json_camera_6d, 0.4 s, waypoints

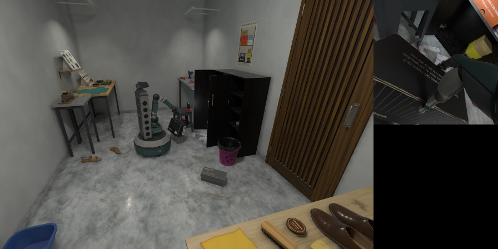R -127 -51 2768, -16 93 33, 88 -2 47, 96, tips 15 -16 121, 21 109 123, 4 107 126. Base. Camera 1460, 0 -91 -41
{"arm": {"position": [-0.127, -0.051, 2.768], "rotation": [-0.445, -0.364, 0.818, 0.882, -0.017, 0.472], "gripper": 0.096, "thumb": [0.015, -0.016, 0.121], "index": [0.021, 0.109, 0.123], "middle": [0.004, 0.107, 0.126]}, "base": [0.000, 0.000, 0.000]}

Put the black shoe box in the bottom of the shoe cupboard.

{"arm": {"position": [-0.127, -0.051, 2.768], "rotation": [-0.445, -0.364, 0.818, 0.881, -0.017, 0.472], "gripper": 0.094, "thumb": [0.012, 0.012, 0.124], "index": [0.020, 0.077, 0.129], "middle": [0.005, 0.084, 0.127]}, "base": [0.022, -0.001, -0.104]}
